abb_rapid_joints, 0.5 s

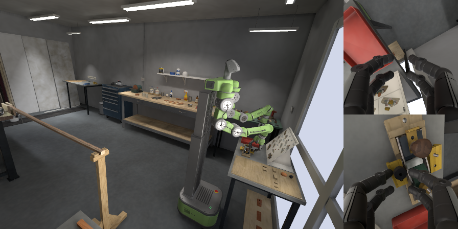R joints -37 -5 62 43 145 135 6, 385 109 51, -24 13 -96, -93 26 27, 27, tips 19 -21 147, 18 22 147, -18 21 147, -18 -21 146. L joints 38 0 61 55 111 158 -49, 441 475 135, 0 0 -100, 54 84 0, 26, tips 18 21 146, 18 -21 147, -18 -21 147, -18 21 147. Torso joints 802. Base. Camera 278 -1432 766, -44 84 -32, 87 49 8
T_ROB_R: MoveAbsJ [-36.7,-4.6,61.6,43.4,144.6,135.5,5.8], vmax, fine, tool0;
T_ROB_R: g_MoveTo 27.3;
T_ROB_R: Set_thumb [18.7,-21.5,146.9];
T_ROB_R: Set_index [18.4,21.8,146.7];
T_ROB_R: Set_middle [-18.4,21.4,146.9];
T_ROB_R: Set_ring [-18.4,-21.2,146.5];
T_ROB_L: MoveAbsJ [37.6,-0.1,61.4,54.9,111.4,157.8,-49.2], vmax, fine, tool0;
T_ROB_L: g_MoveTo 25.6;
T_ROB_L: Set_thumb [18.4,21.0,146.3];
T_ROB_L: Set_index [18.4,-20.6,146.7];
T_ROB_L: Set_middle [-18.4,-20.6,146.7];
T_ROB_L: Set_ring [-18.4,20.6,146.7];
Set_torso [802.2];
Set_base [0.0,0.0,0.0];

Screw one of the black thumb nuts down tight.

T_ROB_R: MoveAbsJ [-35.9,-1.8,68.3,27.9,145.5,138.4,-58.6], vmax, fine, tool0;
T_ROB_R: g_MoveTo 27.6;
T_ROB_R: Set_thumb [18.7,-22.4,146.8];
T_ROB_R: Set_index [18.4,21.7,146.8];
T_ROB_R: Set_middle [-18.4,20.8,146.1];
T_ROB_R: Set_ring [-18.4,-21.5,146.6];
T_ROB_L: g_MoveTo 25.5;
T_ROB_L: Set_thumb [18.4,21.1,146.3];
T_ROB_L: Set_index [18.4,-21.0,146.8];
T_ROB_L: Set_middle [-18.4,-21.0,146.8];
T_ROB_L: Set_ring [-18.4,20.9,146.8];
Set_base [-0.1,0.0,0.0];
